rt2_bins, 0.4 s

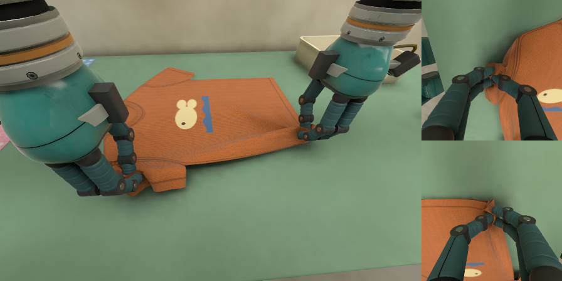R 393 -182 35, 0 0 -100, -100 -8 0, 0, tips 0 -5 146, 12 8 146, -12 9 147. L 290 118 43, 0 0 -100, 100 7 0, 0, tips 0 8 145, 12 -3 147, -12 -3 146. Base. Head 0 49. Camera 186 0 235, 66 0 -75, 0 -100 0

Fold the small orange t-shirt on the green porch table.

0 125 128 144 128 128 128 255 128 128 128 128 128 128 128 128 128 129 128 152 128 128 128 254 128 128 128 128 128 128 128 128 128 128 128 128 128 128
